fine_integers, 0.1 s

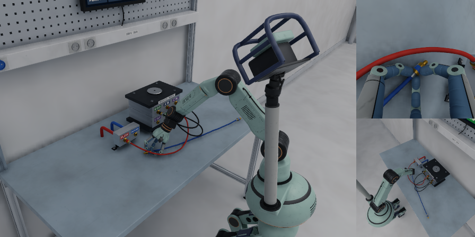R 552 205 9, 30 49 -82, 95 -10 29, 14, tips 0 -14 133, 16 9 131, -11 7 133. Base. Camera -280 1257 1009, 46 -73 -51, -83 -55 4
55238,20480,857,-20485,-19974,-8759,1416,0,-1410,13275,1598,879,13128,-1083,700,13281,0,0,0

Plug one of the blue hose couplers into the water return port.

55236,20477,1655,-20506,-19968,-8709,31,0,-1075,13100,1043,653,12995,-586,321,12962,18,-11,-1
